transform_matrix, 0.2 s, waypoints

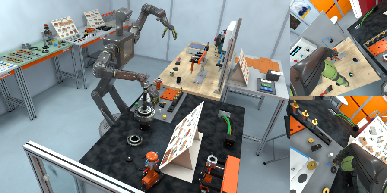R 506 -368 953, -1 -1 -100, 100 6 -1, 0, tips 15 42 124, 24 51 125, 6 58 126, -10 41 57, -22 41 52. L 409 213 1281, 0 0 -100, -100 0 0, 96, tips 15 12 123, 21 -106 124, 4 -106 125, -13 -107 122, -28 -104 102. Base. Camera 938 -1598 1834, -32 78 -54, 92 40 3
right matrix: -0.058 0.998 -0.010 0.506 0.998 0.058 -0.007 -0.368 -0.007 -0.010 -1.000 0.953; gripper: 0.000; thumb: 0.015 0.042 0.124; index: 0.024 0.051 0.125; middle: 0.006 0.058 0.126; ring: -0.010 0.041 0.057; little: -0.022 0.041 0.052
left matrix: 0.001 -1.000 -0.002 0.409 -1.000 -0.001 0.001 0.213 -0.001 0.002 -1.000 1.281; gripper: 0.096; thumb: 0.015 0.012 0.123; index: 0.021 -0.106 0.124; middle: 0.004 -0.106 0.125; ring: -0.013 -0.107 0.122; little: -0.028 -0.104 0.102
base: 0.000 0.000 0.000

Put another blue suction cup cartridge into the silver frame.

right matrix: -0.059 0.998 -0.011 0.500 0.998 0.058 -0.008 -0.364 -0.007 -0.012 -1.000 0.981; thumb: 0.016 0.052 0.121; index: 0.022 0.047 0.124; middle: 0.006 0.051 0.122; little: -0.021 0.042 0.051
left matrix: 0.001 -1.000 -0.001 0.409 -1.000 -0.001 -0.001 0.214 0.001 0.001 -1.000 1.281
